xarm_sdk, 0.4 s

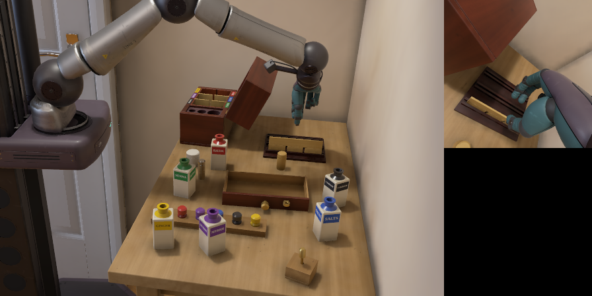R 671 151 123, 0 0 -100, 14 99 0, 29, tips 15 25 124, 23 69 125, 6 69 125, -10 40 66, -21 40 60. Base. Camera 443 -1122 667, 1 89 -45, 100 0 3
arm.set_servo_cartesian([670.8, 151.0, 123.4, 180.0, -0.3, 172.2])
arm.set_gripper_position(260)
arm.move_thumb(14.9, 24.6, 124.1)
arm.move_index(23.4, 69.0, 125.2)
arm.move_middle(6.0, 68.9, 125.3)
arm.move_ring(-10.1, 40.4, 66.5)
arm.move_little(-21.2, 39.5, 59.6)
base.move(0.0, 0.0, 0.0)

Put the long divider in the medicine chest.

arm.set_servo_cartesian([673.8, 147.4, 80.5, 180.0, -0.1, 172.1])
arm.set_gripper_position(259)
arm.move_thumb(15.0, 24.4, 124.1)
arm.move_index(23.3, 69.1, 125.2)
arm.move_middle(5.9, 68.9, 125.3)
arm.move_ring(-10.2, 40.2, 66.1)
arm.move_little(-21.8, 39.6, 59.2)
base.move(0.0, 0.1, 0.0)
